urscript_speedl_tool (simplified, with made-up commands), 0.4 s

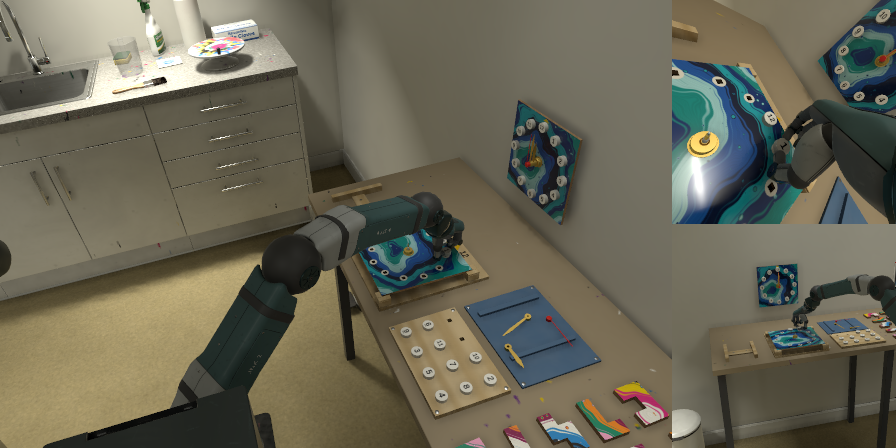R 202 843 943, 0 100 0, 72 0 69, 10, tips 17 28 107, 18 63 108, 6 43 69. Base. Camera 872, -5 61 79, 100 9 0

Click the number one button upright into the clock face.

speedl(in_tool([0.001, -0.002, 0.015, 0.00, 0.00, 0.00]), a=5)
rq_move(236)
set_thumb([0.000, 0.000, 0.000])
set_index([0.000, 0.000, 0.000])
set_middle([0.000, 0.000, 0.000])
set_base([0.000, 0.000, 0.000])
